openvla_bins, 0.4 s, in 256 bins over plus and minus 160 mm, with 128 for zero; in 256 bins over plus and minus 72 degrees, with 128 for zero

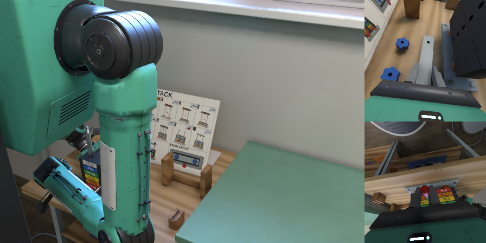R -314 255 1250, 26 54 80, -87 -23 43, 22. L -289 197 1515, 65 76 -1, -51 42 -75, 35. Base. Camera 920, -1 -87 -48

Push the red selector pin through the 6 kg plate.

123 126 149 129 127 128 0 128 128 128 128 128 128 1 128 128 128
